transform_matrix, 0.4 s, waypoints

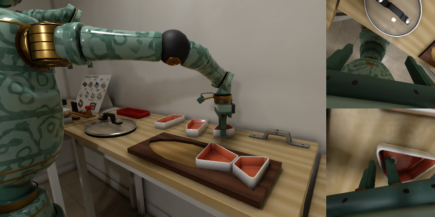R 441 -629 30, 1 0 -100, 96 28 0, 22. L 348 -18 331, 0 0 -100, 0 -100 0, 110. Base. Camera -314 -704 309, 89 39 -23, 39 -92 -7
right matrix: -0.279 0.960 0.005 0.441 0.960 0.279 -0.002 -0.629 -0.004 0.004 -1.000 0.030; gripper: 0.022
left matrix: 1.000 0.000 -0.001 0.348 0.000 -1.000 0.001 -0.018 -0.001 -0.001 -1.000 0.331; gripper: 0.110
base: 0.000 0.000 0.000

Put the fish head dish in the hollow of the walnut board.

right matrix: -0.273 0.962 -0.002 0.442 0.962 0.273 0.000 -0.629 0.000 -0.002 -1.000 0.030; gripper: 0.000
left matrix: 1.000 0.000 -0.001 0.348 0.000 -1.000 0.000 -0.018 -0.001 0.000 -1.000 0.331
